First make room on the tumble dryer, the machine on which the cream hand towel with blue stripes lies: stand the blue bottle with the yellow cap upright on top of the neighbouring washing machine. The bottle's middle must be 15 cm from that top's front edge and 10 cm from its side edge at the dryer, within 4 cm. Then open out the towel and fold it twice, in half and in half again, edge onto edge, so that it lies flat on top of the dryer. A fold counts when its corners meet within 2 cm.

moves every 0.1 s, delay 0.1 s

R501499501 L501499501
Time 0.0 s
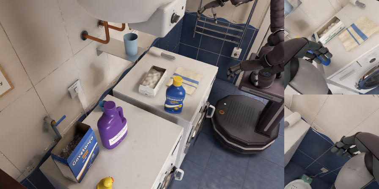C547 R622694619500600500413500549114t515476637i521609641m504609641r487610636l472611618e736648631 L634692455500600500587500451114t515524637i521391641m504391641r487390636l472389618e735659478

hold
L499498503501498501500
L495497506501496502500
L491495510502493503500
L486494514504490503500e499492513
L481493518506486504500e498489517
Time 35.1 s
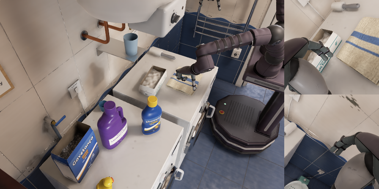C547 R622669619500600500413500549114t515475637i523609641m506609641r491532570l478532563e737623631 L569727486500600500558500419114t515524637i524391641m506391641r491468570l478469563e665644484

hold
hold
hold
hold
hold
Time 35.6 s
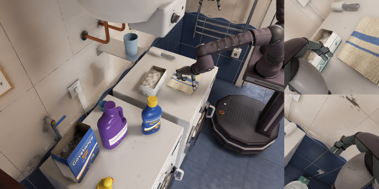C547 R622669619500600500413500549114t515475637i523609641m506609641r491532570l478532563e737623631 L569727486500600500558500419114t515524637i524391641m506391641r491468570l478469563e665644484

hold
L501502504500505500500t500491502i500506500m500506500
L501506509500510500500t500482502i500512500m500512500
L501511513500515500500t500483502i500511500m500512500
L501513515500517500500t500487500i500511500m500512500e489514493
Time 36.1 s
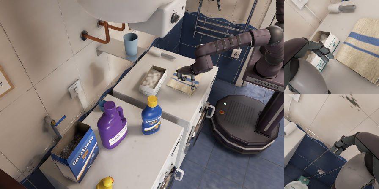C547 R622669619500600500413500549114t515475637i523609641m506609641r491532570l478532563e737623631 L569729488500600500551500414091t515508640i524402641m506402641r491468570l478469563e663646484

L501513515500518501500t500488500i500511500m500512500
L502513515500518500500t500489500i500511500m500512500
L501513515500518500500t500491500i500511500m500512500
L501513516500518500500t500498500i500512500m500511500
L501513516500518500500i500505500m500505500
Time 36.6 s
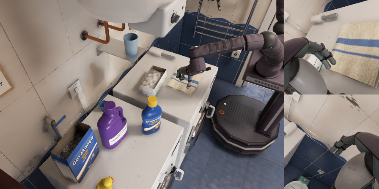C547 R622669619500600500413500549114t515475637i523609641m506609641r491532570l478532563e737623631 L569735494500600500527500404057t515493640i524420641m506421641r491468570l478469563e658652482

L501513515500518500500t500501500i500504500m500503500
R502499500 L501513515500518500500t500499500
L501513515500518500500t500497500
L501513516500518500500i500503500m500502500l500500499
L501513515501518500500t500494500i499504499m500504499r500499497l500499497
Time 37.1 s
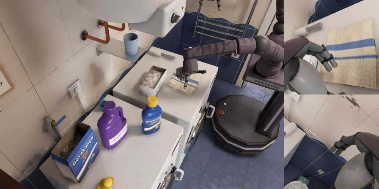C547 R622669619500600500413500549114t515475637i523609641m506609641r491532570l478532563e737623631 L569741499500600500503500400053t515493640i524424641m506424641r491468570l478469563e653657483

L501513516501518500500t500499500i500500499m500499500r501500500l499500500
L501513515500518500500i500498500m500498500r500500501
L501513515500518500500l500500501
L501513516500518500500t500501500
L501513515500518500500
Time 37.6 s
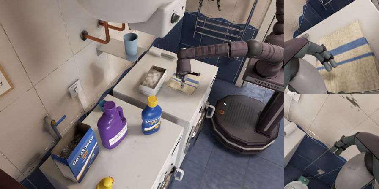C547 R622669619500600500413500549114t515475637i523609641m506609641r491532570l478532563e737623631 L569747506500600500477500403051t515491640i524425641m506424640r491468570l478468563e647664485

L501513516500518500500
L501511514500517501500
L501510512500515501500
L502506508
L502502505500505500500
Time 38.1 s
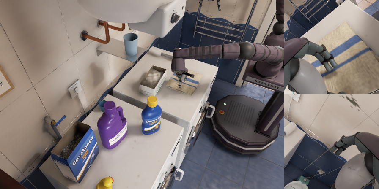C547 R622669619500600500413500549114t515475637i523609641m506609641r491532570l478532563e737623631 L569752512500600501454500411052t515491640i524424641m506424640r491468570l478468562e641670489

hold
hold
L501499500
hold
L501500500
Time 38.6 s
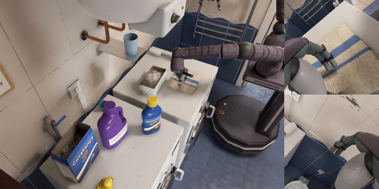C547 R622669619500600500413500549114t515475637i523609641m506609641r491532570l478532563e737623631 L569753512500600501451501413052t515491640i524424641m506424640r491468570l478468562e640671489

L501503500499499500500
L501505500
L502506500
L502506499
L502506499
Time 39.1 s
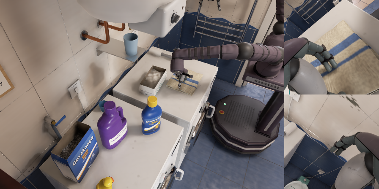C547 R622669619500600500413500549114t515475637i523609641m506609641r491532570l478532563e737623631 L569755512500600500452500412052t515491640i524424641m506424640r491468570l478468562e640672490

L501506500
L501506501
L501506501
L501506500
L501507500
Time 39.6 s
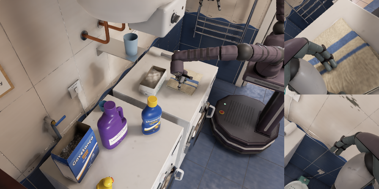C547 R622669619500600500413500549114t515475637i523609641m506609641r491532570l478532563e737623631 L569757512500600500452500412052t515491640i524425641m506424640r491468570l478468562e639673489

L501498500
hold
Lm500500501
hold
hold
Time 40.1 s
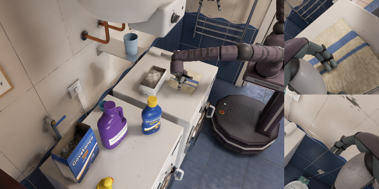C547 R622670619500600500413500549114t515475637i523609641m506609641r491532570l478532563e737623631 L569757512500600500452500412052t515491640i524424641m506424641r491468570l478468562e639673489

hold
L502500501t500496500i500505500m500506500
L502501502
L502501502i500505500m500506500
L503502502i500505500m500506500
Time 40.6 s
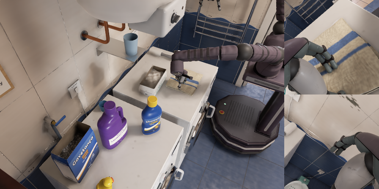C547 R622669619500600500413500549114t515475637i523609641m506609641r491532570l478532563e737623631 L569757512500600500452500412045t515489640i524429641m506429641r491468570l478468562e639673489

L503502502t500498500i500505500m500506500
L503502502t500497500i500505500m500506500
L503502502t500496500i500505500m500506500
L503502503t500495500i500505500m500506500
L503502503i500505500m500506500
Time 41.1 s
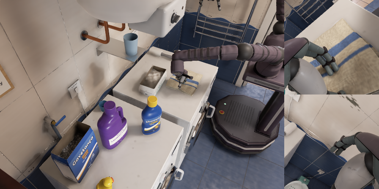C547 R622669619500600500413500549114t515475637i523609641m506609641r491532570l478532563e737623631 L570758513500600500452500412038t515489640i524435641m506437641r491468570l478468562e640673489

L503502503t500499500i500506500m500506500
Li500506499m500507499
L503502502i500506499m500507499
L503502502i499506499m500506499
L503502502i499505500m500506500
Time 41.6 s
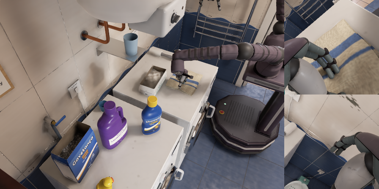C547 R622669619500600500413500549114t515475637i523609641m506609641r491532570l478532563e737623631 L570758515500600500452500412033t515492640i524442641m507446641r491468570l478468562e640672489

L503502502i499506500m500505500
L503502503i499500500m500505500
Li500499499m500506499
Lm500506500
Lm500505500
